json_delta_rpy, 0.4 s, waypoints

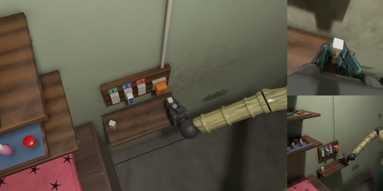R 753 -335 35, 79 -26 -56, -31 -95 0, 25. Base. Camera 427 83 1177, 35 -26 -90, -60 -80 0

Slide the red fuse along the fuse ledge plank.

{"arm": {"position": {"x": -0.8, "y": 2.5, "z": 8.5}, "rotation": {"roll": 0.0, "pitch": 0.1, "yaw": -3.5}, "grip": 0.00}, "base": {"forward": -0.6, "left": 0.0, "turn_left": 0.0}}
